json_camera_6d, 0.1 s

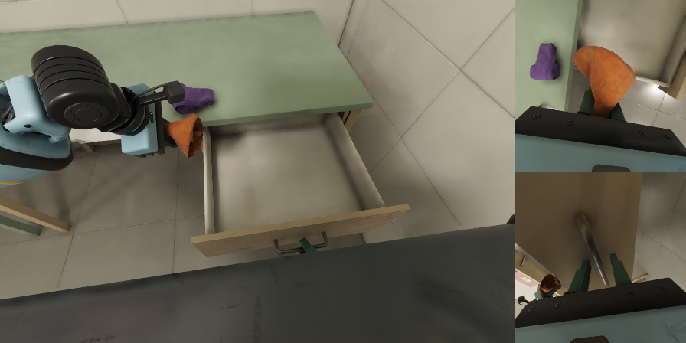R 127 208 582, -49 -60 64, 3 72 70, 36. L -182 -74 456, 15 11 98, 13 98 -13, 18. Base. Head -8 58. Camera 1280, 0 -53 -85
{"right": {"position": [0.127, 0.208, 0.582], "rotation": [0.873, -0.356, 0.335, 0.026, 0.718, 0.696], "gripper": 0.036}, "left": {"position": [-0.182, -0.074, 0.456], "rotation": [0.980, -0.147, -0.137, 0.128, 0.983, -0.133], "gripper": 0.018}, "base": [0.000, 0.000, 0.000], "head": [-0.140, 1.014]}

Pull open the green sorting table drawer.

{"right": {"position": [0.128, 0.208, 0.581], "rotation": [0.874, -0.354, 0.332, 0.027, 0.719, 0.695], "gripper": 0.036}, "left": {"position": [-0.182, -0.074, 0.456], "rotation": [0.981, -0.138, -0.138, 0.120, 0.984, -0.131], "gripper": 0.009}, "base": [0.000, 0.000, 0.000], "head": [-0.139, 1.012]}
